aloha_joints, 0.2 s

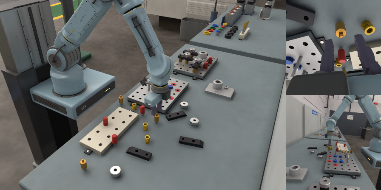R joints -8 35 -4 113 -5 36 -3, 527 41 75, 1 0 -100, -9 -100 0, 33. Torso joints 503. Base. Camera 871 -672 667, -42 72 -56, 86 51 0
[-0.138, 0.617, -0.067, 1.977, -0.084, 0.626, -0.057, 0.46, 0.503, 0.000, 0.000, 0.000]

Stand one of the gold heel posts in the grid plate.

[-0.140, 0.619, -0.068, 1.978, -0.083, 0.624, -0.053, 0.46, 0.503, 0.000, 0.000, 0.000]
